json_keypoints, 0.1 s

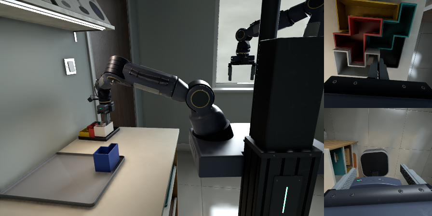R 368 -84 298, 0 0 -100, 0 -100 0, 110. L 344 674 65, 0 0 -100, 98 -22 0, 2. Base. Camera -675 339 431, 96 2 -27, 1 -100 -3
{"right": {"points": [368.0, -83.8, 418.4, 367.7, -18.9, 298.4, 367.8, -148.9, 298.5]}, "left": {"points": [344.3, 674.0, 185.3, 354.6, 671.8, 65.2, 333.2, 676.6, 65.3]}, "base": [0.0, 0.0, 0.000]}

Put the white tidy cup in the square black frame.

{"right": {"points": [367.7, -83.9, 418.5, 367.6, -18.9, 298.5, 367.6, -148.9, 298.6]}, "left": {"points": [343.5, 674.6, 176.4, 353.0, 672.8, 56.3, 333.3, 677.2, 56.4]}}
